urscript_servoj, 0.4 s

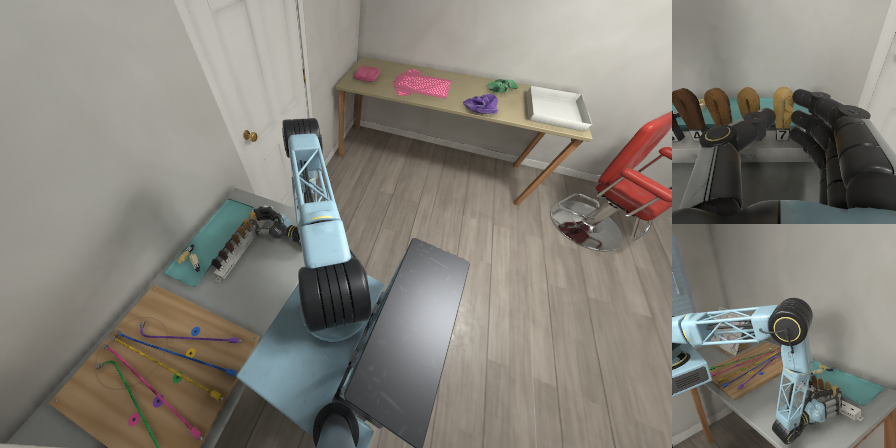R joints 49 81 4 116 -55 -97 77, 629 -250 55, 99 12 1, 12 -99 -7, 20, tips 0 -23 176, 30 19 178, 0 20 178, -30 20 178. Torso joints 697. Base. Camera -25 140 967, 28 -50 -82, -87 -49 0
servoj([0.8546, 1.4111, 0.0760, 2.0271, -0.9677, -1.6902, 1.3520])
rq_move(221)
set_thumb([0.000, -0.023, 0.176])
set_index([0.030, 0.019, 0.178])
set_middle([0.000, 0.020, 0.178])
set_ring([-0.030, 0.020, 0.178])
set_torso([0.697])
set_base([0.000, 0.000, 0.0000])

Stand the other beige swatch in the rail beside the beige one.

servoj([0.8550, 1.4102, 0.0757, 2.0255, -0.9675, -1.6877, 1.3548])
rq_move(217)
set_thumb([0.000, -0.024, 0.176])
set_index([0.030, 0.020, 0.178])
set_middle([0.000, 0.021, 0.178])
set_ring([-0.030, 0.021, 0.178])
set_base([0.000, 0.000, 0.0003])
